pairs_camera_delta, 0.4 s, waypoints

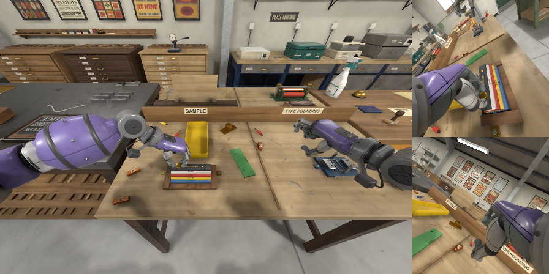R 306 8 458, -26 21 94, -33 -94 12, 28, tips 16 17 107, 16 76 108, 6 43 74, -10 40 66. L -102 100 515, -1 75 66, -96 18 -22, 15, tips 15 -30 124, 24 -61 125, 6 -59 125, -10 -42 57. Base. Head 0 42. Camera 1365, 0 -74 -67

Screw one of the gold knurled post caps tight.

R: position x=+0 y=+0 z=+0 rotation rx=-0.4 ry=+0.3 rz=+0.1 grip=+1 thumb thumb_x=+0 thumb_y=+0 thumb_z=+0 index index_x=+0 index_y=+0 index_z=+0 middle middle_x=+0 middle_y=+0 middle_z=+0 ring ring_x=+0 ring_y=+0 ring_z=-1 | L: position x=-1 y=+2 z=-2 rotation rx=-0.6 ry=+29.5 rz=+26.2 grip=-15 thumb thumb_x=+1 thumb_y=-13 thumb_z=-4 index index_x=-1 index_y=+8 index_z=-3 middle middle_x=+0 middle_y=+6 middle_z=-2 ring ring_x=+0 ring_y=+0 ring_z=+0 | base forward=+0 left=+0 turn_left=+0.0
